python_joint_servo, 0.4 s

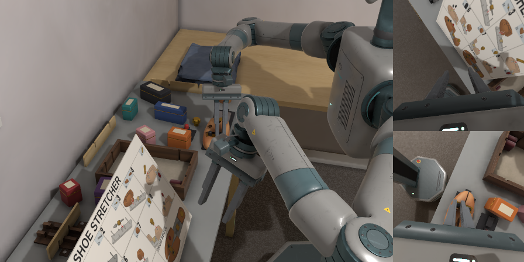R joints 64 59 -71 133 -96 80 -19, 442 -204 56, 0 30 -95, 100 0 0, 12. L joints 84 62 -70 135 81 -100 121, 502 313 192, 30 5 -95, 75 -63 20, 60. Torso joints 677. Base. Camera 587 1064 905, -4 -83 -55, -100 4 2
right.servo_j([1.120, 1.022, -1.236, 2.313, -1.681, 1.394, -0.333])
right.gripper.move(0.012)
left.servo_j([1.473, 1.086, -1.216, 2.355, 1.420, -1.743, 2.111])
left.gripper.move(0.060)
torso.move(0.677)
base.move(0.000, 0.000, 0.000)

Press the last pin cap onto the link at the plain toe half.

right.servo_j([1.116, 1.025, -1.234, 2.314, -1.682, 1.386, -0.337])
right.gripper.move(0.027)
left.servo_j([1.472, 1.086, -1.216, 2.355, 1.419, -1.742, 2.111])
